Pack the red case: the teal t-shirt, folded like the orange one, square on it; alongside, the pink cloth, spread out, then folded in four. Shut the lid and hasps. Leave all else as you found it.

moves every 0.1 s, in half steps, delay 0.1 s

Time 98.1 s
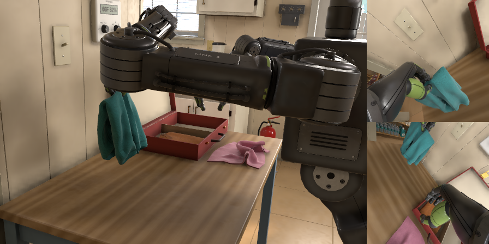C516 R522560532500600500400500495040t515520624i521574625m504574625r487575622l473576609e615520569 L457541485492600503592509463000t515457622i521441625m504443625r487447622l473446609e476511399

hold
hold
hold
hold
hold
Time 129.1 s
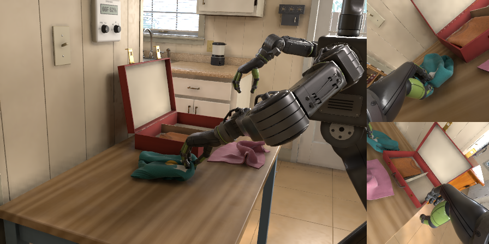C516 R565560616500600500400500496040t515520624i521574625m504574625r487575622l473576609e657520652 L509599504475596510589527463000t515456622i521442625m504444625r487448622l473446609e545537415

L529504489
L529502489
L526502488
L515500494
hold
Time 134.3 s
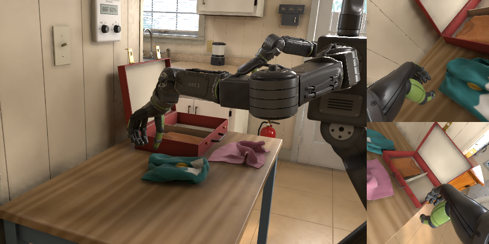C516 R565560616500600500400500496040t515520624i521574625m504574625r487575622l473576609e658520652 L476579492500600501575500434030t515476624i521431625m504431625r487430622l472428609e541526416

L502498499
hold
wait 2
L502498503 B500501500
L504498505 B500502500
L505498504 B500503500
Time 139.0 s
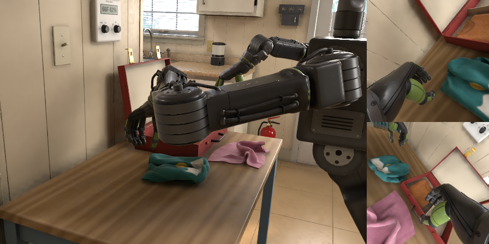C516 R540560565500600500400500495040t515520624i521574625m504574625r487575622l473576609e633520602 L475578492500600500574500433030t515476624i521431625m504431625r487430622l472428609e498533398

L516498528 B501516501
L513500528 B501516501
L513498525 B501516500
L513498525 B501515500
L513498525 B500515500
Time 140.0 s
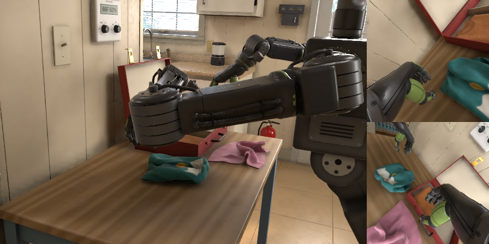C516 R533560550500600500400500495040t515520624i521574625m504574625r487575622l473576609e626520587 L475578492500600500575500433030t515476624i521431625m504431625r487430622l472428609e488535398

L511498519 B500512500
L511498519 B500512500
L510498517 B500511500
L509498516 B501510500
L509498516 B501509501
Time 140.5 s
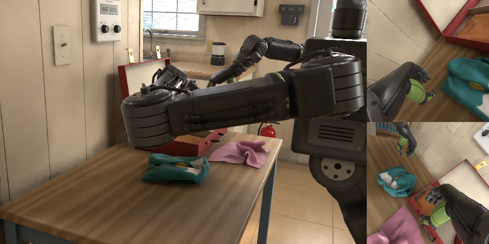C516 R531560544500600500400500495040t515520624i521574625m504574625r487575622l473576609e623520581 L475578492500600500575500433030t515476624i521431625m504431625r487430622l472428609e485535398

L508498514 B500509500
L507498513 B500508500
L510496510e498494511 B501508500
L509498509 B501507500
L504498509 B500506500
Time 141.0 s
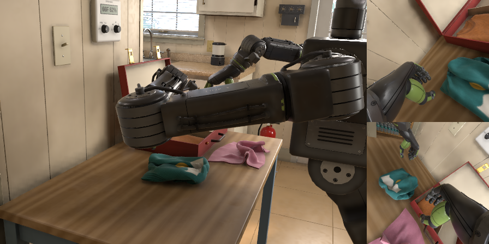C516 R529560539500600500400500495040t515520624i521574625m504574625r487575622l473576609e621520577 L475578492500600500575500433030t515476624i521431625m504431625r487430622l472428609e483535398

L504498509 B500505500
L506496508 B500505500
L505498504 B500504500
L504498502 B500503501
B500503500
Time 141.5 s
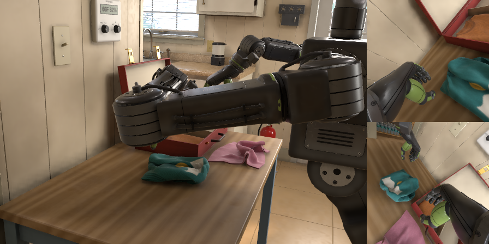C516 R527560537500600500400500495040t515520624i521574625m504574625r487575622l473576609e620520574 L475578492500600500575500433030t515476624i521431625m504431625r487430622l472428609e482535399

L503498500
hold
L502498499
hold
hold
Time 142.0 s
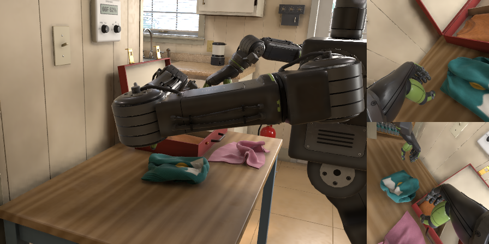C516 R527560536500600500400500495040t515520624i521574625m504574625r487575622l473576609e619520573 L475578492500600500575500434030t515476624i521431625m504431625r487430622l472428609e482535399

hold
L502500496501494502500
L503502498501488502500t500499500l500501500
L506508501501482502500m500501500
L507514500501478502500m500499500r500501500
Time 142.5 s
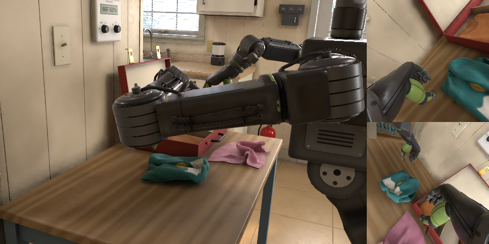C516 R527560536500600500400500495040t515520624i521574625m504574625r487575622l473576609e619520573 L475579492500600500578501437030t515476624i521431625m504431625r487430622l472428609e482536399

L507522500501476502500t500495499i500502500m500501500
L507530500501474502500t500499500i501500500m500499500
L506536498501474504500t500496500i500502500m500501500
L508542497501474504500t500502500i500501500m500501500
L506542498501478502500t500502500
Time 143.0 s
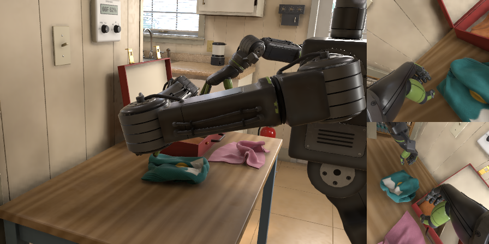C516 R527560536500600500400500495040t515520624i521574625m504574625r487575622l473577609e619520573 L477586493498600501590503456027t515473624i521432625m504431625r487431622l472429609e484541405

L506542498501484502500e510520517
L505542496501488502500i500499500
L503536498500492500500
L503520498
hold
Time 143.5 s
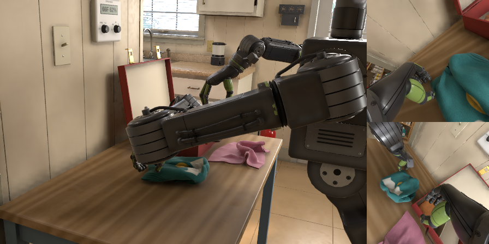C516 R527560536500600500400500495040t515520624i521574625m504574625r487575622l473576609e619520573 L478598493497600501595503470028t515474624i521432625m504432625r487431622l472429609e487548409

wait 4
L502496496
hold
hold
L500498497
hold
L499500498t500498500i500501500r500505500l500506500
L499504498t501493499i500503499m500501500
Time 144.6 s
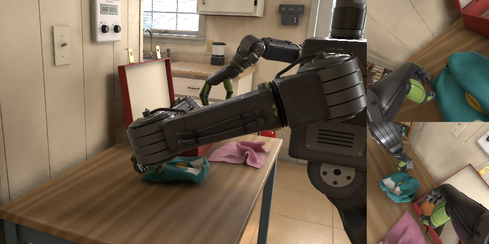C516 R527560536500600500400500495040t515520624i521574625m504574625r487575622l473576609e619520573 L478599492497600501596503471028t515474624i521432625m504432625r487431622l472429609e487548408

L498506501t500498500i500501500
L498508501t500494499i500503500m500502500r500502500l500502500
L500508500500500497500t500501500i500499500m501500500
L500508500t500503500m500500501r500496500l500496500
L500506500t500505501i500499500r500496500
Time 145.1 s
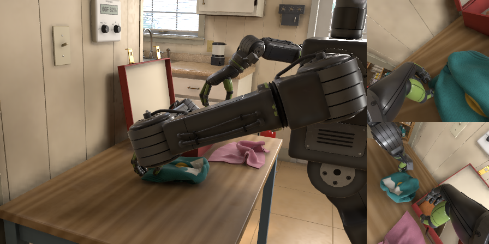C516 R527560536500600500400500495040t515520624i521574625m504574625r487575622l473576609e619520573 L477601493498600501596503471020t515469623i521434625m504433625r487437622l472435609e487549409

L502506499
L502508496
L502508496m500500499
L500506497
L502506499
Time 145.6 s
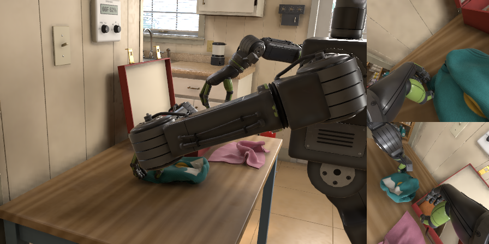C516 R527560536500600500400500495040t515520624i521574625m504574625r487575622l473576609e619520573 L477604493498600501596502471026t515474624i521433625m504433626r487433622l472431609e488550409

L502508499
L500508497
L500510497
L500498497
Lt500499500
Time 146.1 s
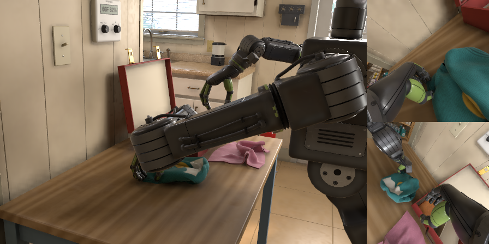C516 R527560536500600500400500495040t515520624i521574625m504574625r487575622l473576609e619520573 L477605494498600501596502471026t515474624i521434625m504433625r487433622l472431609e488551409

hold
hold
hold
hold
hold
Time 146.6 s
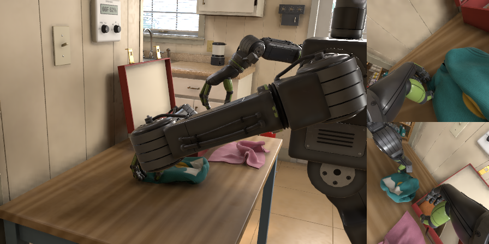C516 R527560536500600500400500495040t515520624i521574625m504574625r487575622l473576609e619520573 L477605493498600501596502471025t515473624i521434625m504433625r487433622l472431609e488551409

L502500496
L502502496
L500504497
hold
Lt500500501
Lm500500501
hold
Lt500497499r500505500l500505500
L502504496t501492498i500502500m500502499
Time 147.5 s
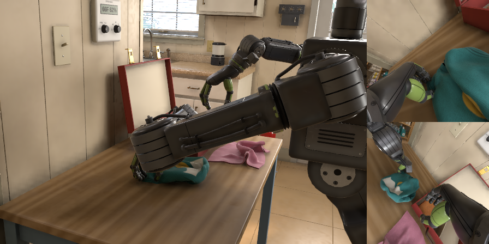C516 R527560536500600500400500495040t515520624i521574625m504574625r487575622l473576609e619520573 L477605493498600501596502471025t515473625i521434625m504433626r487433622l472431609e488551409

L504504495t501487497i500505499m500503499r500505500
L506504495t502483495i500508498m500504498l500502500
L506502495t501485495i500508498m500504499
L506502495m500503499r500501500l500502500
L506502495i500505499m500503500r500501500
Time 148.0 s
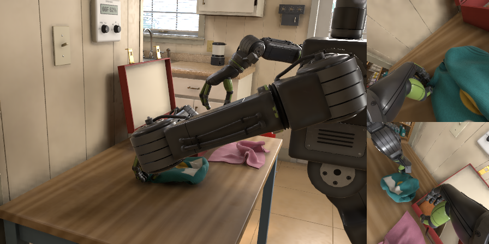C516 R527560536500600500400500495040t515520624i521574625m504574625r487575622l473576609e619520573 L478605493498600501596502471005t516458621i521439624m504437624r487439622l472436609e488552409

L508502497r500502500l500502500
Lt501495499i499506499
L506504495m500502500
L506504495m500503499r500501500l500501500
L506504495t501494498i500507498m500504499r500502500l500502500
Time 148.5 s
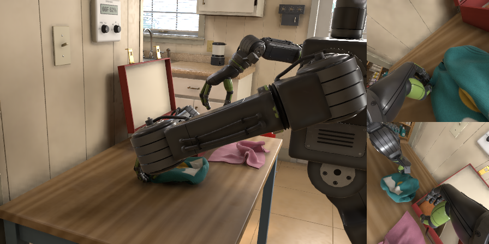C516 R527560536500600500400500495040t515520624i521574625m504574625r487575622l473576609e619520573 L479605493498600501596503471001t516455620i521439625m504439624r487441622l472439609e489552409

L506506495i500508498
Lt501494498
L505504496r500501500l500501500
Lt501493497
Li500509497m501503499r500501500l500501500
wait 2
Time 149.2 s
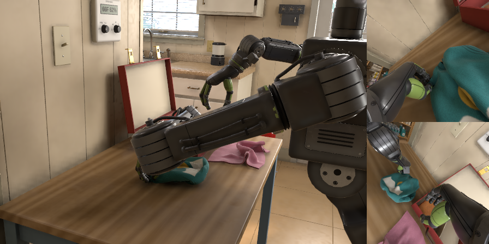C516 R527560536500600500400500495040t515520624i521574625m504574625r487575622l473576609e619520573 L480605493497600501596503471000t516455621i521440625m504440624r487443622l472441609e489552408

Lm500503499
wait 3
L505498496
L504490495499502498500
L501482494
L499476496t501492497
L499474496499500498500
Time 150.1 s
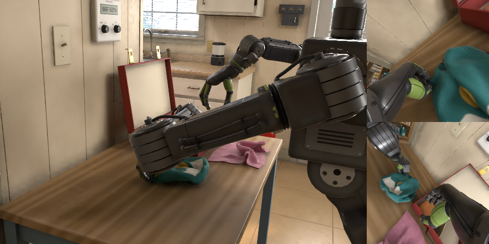C516 R527560536500600500400500495040t515520624i521574625m504574625r487575622l473576609e619520573 L480603492498600501595502470000t516455621i522440625m504442624r487444622l472442609e488551408

L500472493r500501500l500501500
L497472490500502500500
L496474488500504500500
L493474483500506500500
L491474477500506500500
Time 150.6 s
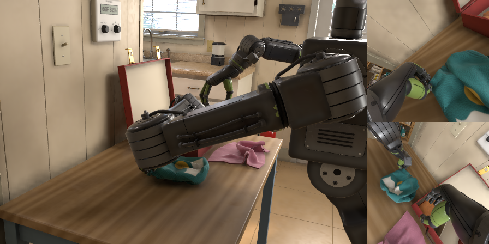C516 R527560536500600500400500495040t515520624i521574625m504574625r487575622l473577609e619520573 L479596490499600500595501468000t516455621i522440625m504442624r487444622l472443609e487548406

L487476472500506500500
L488478469500506500500
L488480469500506500500m500502500e491480467
L488482469500506500500
L486484471500508500500i499509497
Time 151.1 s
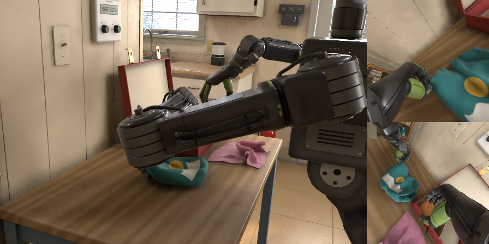C516 R527560536500600500400500495040t515520624i521574625m504574625r487575622l473576609e619520573 L475591483498600500593501463000t516455621i522440625m504443624r487444622l472443609e484544398

L487486472499510498500
L487486472499510498500t501492497
L487488472502508499500
L489490471502508499500
L490492473500508500500r500501500l500501500
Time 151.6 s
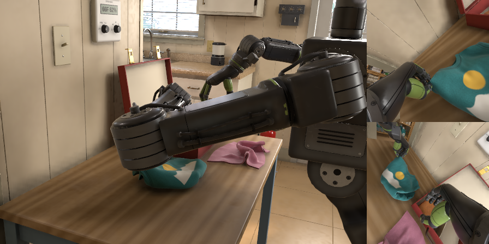C516 R527560536500600500400500495040t515520624i521574625m504574625r487575622l473576609e619520573 L472588476499600500589501455000t516455621i521440625m504443624r487444622l472443609e483541388

L491492477500506500500
L490494480500506500500m500502499
L492496481
L493496483500504500500
hold
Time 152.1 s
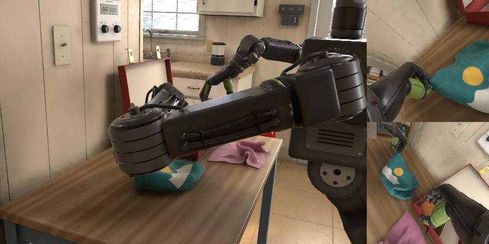C516 R527560536500600500400500495040t515520624i521574625m504574625r487575622l473576609e619520573 L469587470499600500587501450000t516455621i521440625m504444624r487445622l472443609e484540381

hold
hold
L500498497
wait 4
R490504493500502500500i500499500
R479510488t500501500r500499500l500499500
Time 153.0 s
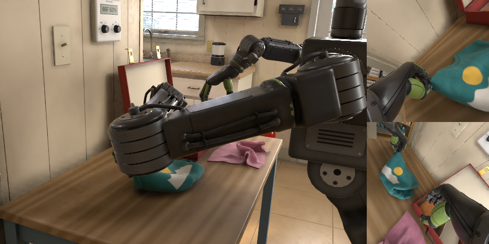C516 R527560536500600500400500495040t515520624i521574625m504574625r487575622l473576609e619520573 L469586470499600500586501449000t516455621i521440625m504444624r487445622l472443609e484539379

R471514484500504500500m500499500
R465516483501506502500i500499500m499500500r500498500l500498500
R462520481501506502500t501505499i500497499m500499499
R458526479501506502500t500502500i500497500m500497500r500497500l500498500
R455528478501508502500t500504500i500498500m500499500r500498500
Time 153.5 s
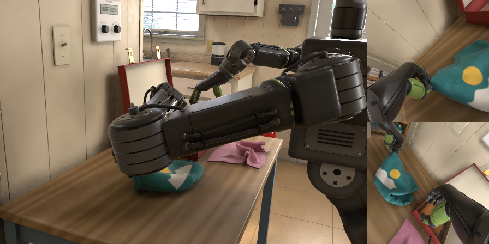C516 R517565532500600500400500499035t515523624i521572625m504573625r487573622l473575609e608524575 L468586470499600500586500449000t516455621i521440625m504444624r487445622l472443609e484539379

R453530480501508502500t500501501i500498501m500497501r500498500l500498500
R452534481500508500500t500504500i500498500m500499500l500498500
R449536480501508502500t500501500i500498500m500496500r500498500l500497500
R449536480501508502500t500505499i500497499m500498499r500498500
R451538484501510502500t500501500i500498500m500497500r500498500l500498500
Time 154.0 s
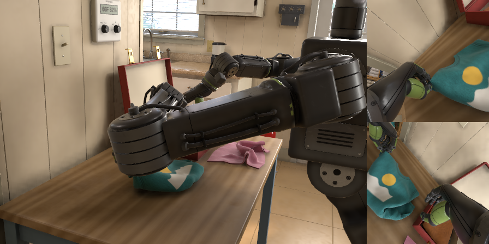C516 R503575527499600500400499507028t515526624i521569625m504569625r488570622l472571609e591532574 L468586470499600500586500449000t516455621i521440625m504444624r487445622l472443609e484539379

R451540484500510503500t500504499i500498500m500499500
R449540485500508503500t500508498i500496499m500499500r500499500
R449538488501506502500t500498500i500501500e450522479
R450538489501504502500i500501500e453518480
R457538492501504502500i500502501
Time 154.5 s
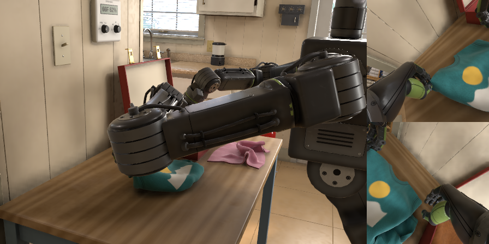C516 R489587523499600500401499514022t515530623i521566625m504568625r488568621l472570609e576539569 L468586469499600500586501449000t516455621i521440625m504444624r487445622l472443609e484539379

R468540493500504500500
R481538494500504500500 L502496499501500502500
R492536496
R496532498
R500528497
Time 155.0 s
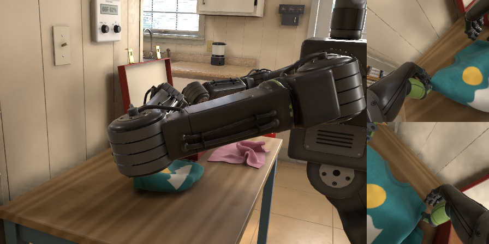C516 R482598522499600500402499517026t515526624i521567626m504568625r488568621l472570609e570545564 L468586469499600500586501449000t516455621i521440625m504444624r487445622l472443609e484540379

R502516499
hold
hold
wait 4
R500498500
hold
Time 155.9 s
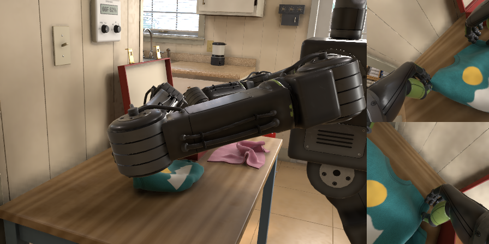C516 R482601522499600500402499517026t515526624i521567626m504568625r488568621l472570609e570547564 L468586469499600500586501449000t516455621i521440625m504444624r487445622l472443609e484540379

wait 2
R502500499
R502504499
R503508500
R503508500
R502508499
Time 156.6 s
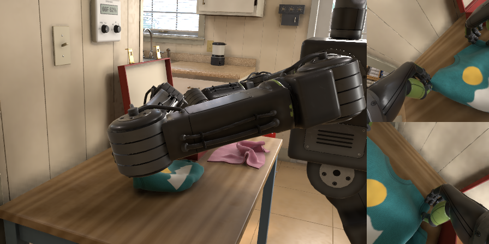C516 R482602522499600500402499517026t515526624i521567626m504568625r488568621l472570609e570548564 L468586469499600500586501449000t516455621i521440625m504444624r487445622l472443609e484540379

R502508499
R502510499
R502510499
R503508498
R503508498501502502500
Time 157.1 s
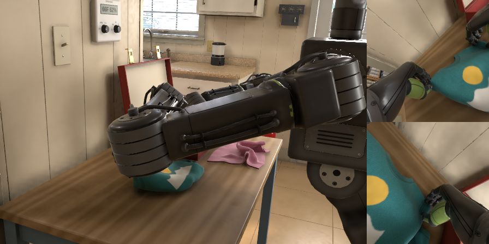C516 R482605522499600500402499517026t515526624i521567626m504568625r488568621l472570609e570549563 L468586469499600500586501449000t516455621i521440625m504444624r487445622l472443609e484540379

R502508499t500500501
R502496499500500500500t500500501
hold
hold
hold
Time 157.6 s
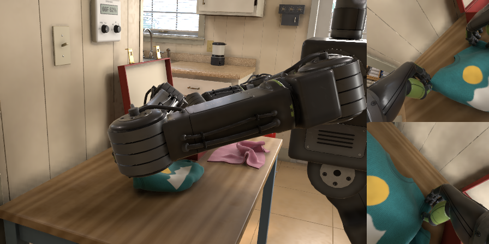C516 R482605522498600500402498518026t515527625i521567626m504568625r488568621l472570609e570549563 L468586469499600500586501449000t516455621i521440625m504444624r487445622l472443609e484540379

hold
hold
R502500499
R502502499
hold
R502502499
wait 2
R502504499
hold
R504502499t500504499i500497499r500494500l500494500
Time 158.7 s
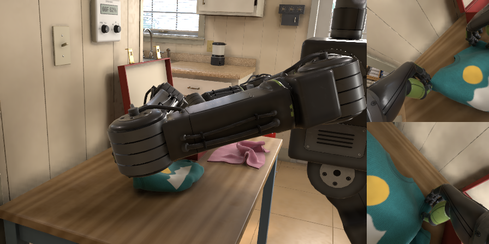C516 R482606522498600500402498518026t515526625i521567626m504568625r488568621l472570609e570550563 L468586469499600500586501449000t516455621i521440625m504444624r487445622l472443609e484540379

Rt501511498i500494499m500498500
R506504498t502517495i500491498m500497499
R506502498t502517495i500492498m500496499
R506502498t501513496i500493498m500496499r500498500l500498500
R507502500t500507498
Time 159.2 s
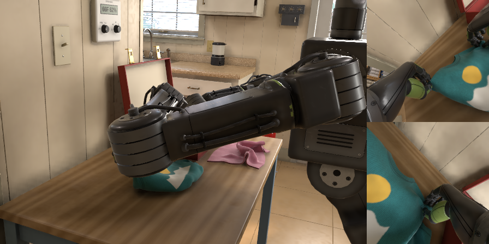C516 R482606522498600500402498518006t516541621i521560624m504565624r488562621l472564609e571550563 L468586469499600500586501449000t516455621i521440625m504444624r487445622l472443609e484540379

Rt500506498i500494498m500497499r500498500l500498500
R507502500m500497500r500498500l500498500
Rt500506498r500498500
R508504497i499493499l500498500
R509504499t500507497i499493498m500498499r500499500
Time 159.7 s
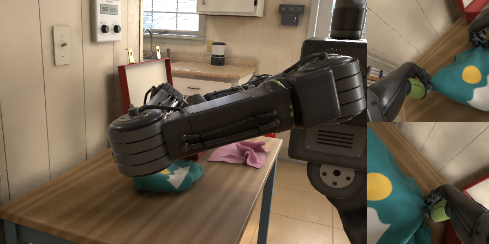C516 R483606522498600500402498518002t516543621i521559624m504562624r488559621l472561609e571550563 L468586469499600500586501449000t516455621i521440625m504444624r487445622l472443609e484540379

R509504499i499492498m500497499r500499500l500498500
Rt501508497r500498500
hold
hold
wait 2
Rm500497499
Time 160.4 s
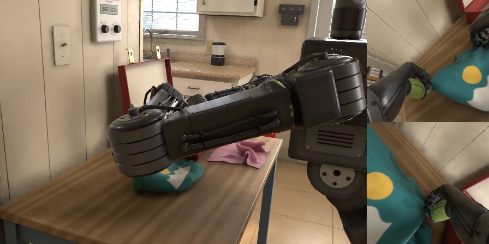C516 R484606522497600500402497518001t516543621i520559624m504560624r488556621l472559609e572550563 L468586469499600500586501449000t516455621i521440625m504444624r487445622l472443609e484540379

hold
Ri500492497
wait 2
R504494499i500492498 L500492497
R506482498 L499486496
R503472498499502498500l500499500 L500482493
R500464497t500509497i500492497r500499500 L499482491
R501458494500502497500 L497478490
R501454494500502497500 L496474491499500498500
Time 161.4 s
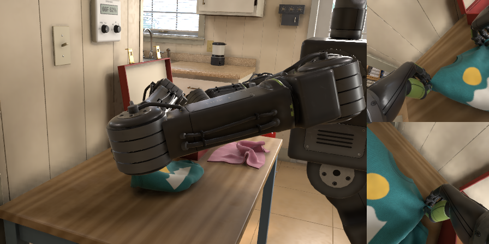C516 R484601522499600500402499519001t516543621i521558625m504560624r488556621l472558609e572548564 L468583468499600500586501449000t516455621i521440625m504444624r487445622l472443609e484538378

R501450494t501510496i499491497m501497499 L495472489
R499448496499502498500l501499500 L493468487499498498500
R499446496500504497500 L495466489
R500442493r500499500 L492462489
R497438490e481470501 L491458487
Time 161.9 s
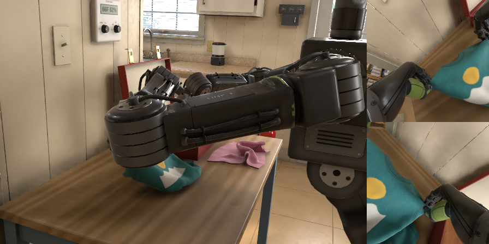C516 R484588521501600500402501521001t516543622i521558625m505559624r488556621l473557609e569543565 L466576466500600500587500450000t516455621i521440625m504444624r487445622l472443609e483534376

R495436489500502500500 L489454485
R495434489 L489450485
R495432489500502500500 L487448485
R493430487 L485446486e499468491
R492428489500502500500 L485444486
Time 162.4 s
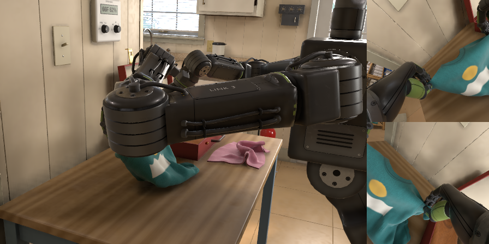C516 R483571518501600500403501523001t516543622i521558625m505559624r488555621l473557609e563536564 L463563462500600499586500450000t516455621i521440625m504444624r487445622l472444609e483528373

R492430489500502500500 L485442489
R492432489500502500500 L483442490
R493432490 L484444492
R493434493e477460489 L484444495
R489436495 L483444497
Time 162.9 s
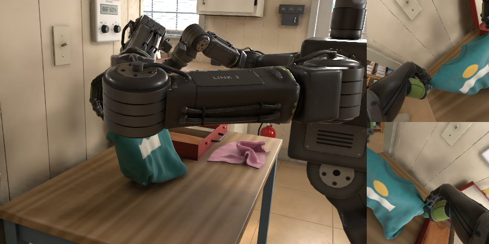C516 R480552515501600500403501524001t516543622i521558625m505559624r488555621l473557609e556527562 L458548459500600499586500450000t516455621i521440625m504444624r487445622l472443609e483521372

R487438499500502500500 L482444498
R483440500 L480446500
R480442502 L477448499
R477444502 L477448502e498474514
R476446505 L477452502e499470513
